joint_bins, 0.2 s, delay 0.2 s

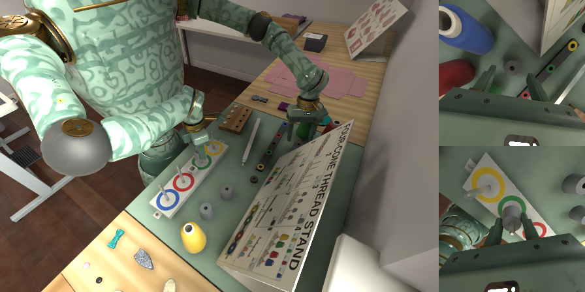R joints 86 22 -111 116 94 -87 66, 338 -59 79, 0 0 -100, 86 -51 0, 39. L joints 76 29 -86 61 104 -73 -10, 609 194 66, 14 -23 -96, -87 -50 0, 66. Torso joints 330. Base. Camera 668 -369 604, -41 52 -75, 83 56 -6

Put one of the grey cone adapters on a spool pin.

124 128 127 126 122 130 128 133 128 128 128 128 128 128 128 152 128 128 128 128
